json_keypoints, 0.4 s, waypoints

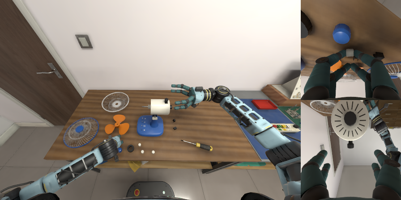R 497 -128 317, 1 100 -7, -100 1 0, 109, tips 19 -63 131, 19 62 131, -19 62 131, -19 -62 131. L 381 228 27, 49 21 -85, -40 92 0, 12, tips 19 12 131, 19 -16 131, -19 -7 130, -19 6 130. Base. Head 0 47. Camera 133 0 681, 68 0 -73, 0 -100 0
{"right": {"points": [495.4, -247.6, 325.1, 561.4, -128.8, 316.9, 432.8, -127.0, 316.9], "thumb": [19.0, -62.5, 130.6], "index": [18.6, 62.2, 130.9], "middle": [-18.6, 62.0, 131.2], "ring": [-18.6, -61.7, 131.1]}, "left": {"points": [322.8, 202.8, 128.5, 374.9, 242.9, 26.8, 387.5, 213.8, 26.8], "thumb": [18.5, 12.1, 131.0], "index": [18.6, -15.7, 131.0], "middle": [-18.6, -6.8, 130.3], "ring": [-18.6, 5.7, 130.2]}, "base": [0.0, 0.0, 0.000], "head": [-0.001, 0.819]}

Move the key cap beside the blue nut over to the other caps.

{"right": {"points": [495.3, -247.8, 325.1, 561.2, -129.1, 316.8, 432.8, -127.2, 316.9], "thumb": [19.0, -63.3, 131.2], "index": [18.6, 62.7, 131.0], "middle": [-18.6, 62.5, 130.8], "ring": [-18.6, -62.2, 131.7]}, "left": {"points": [322.4, 203.2, 147.7, 376.8, 238.0, 46.1, 384.7, 219.7, 46.0], "thumb": [18.5, 7.2, 129.2], "index": [18.6, -8.4, 128.8], "middle": [-18.6, -2.2, 128.1], "ring": [-18.6, 0.3, 127.7]}, "base": [0.0, -0.1, 0.000]}
